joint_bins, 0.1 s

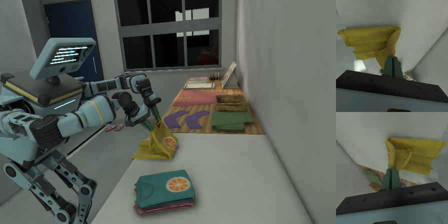R joints 118 26 -79 84 -103 65 -42, 662 -48 162, 44 39 -81, -86 -9 -50, 3. L joints 125 33 -89 88 -94 59 -45, 659 96 167, 43 -40 -81, 86 -10 50, 3. Torso joints 357. Base. Camera 975 -956 556, -22 92 -31, 97 21 -7

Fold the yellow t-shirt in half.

126 131 127 135 123 125 131 3 126 132 127 135 122 124 132 5 128 128 128 128
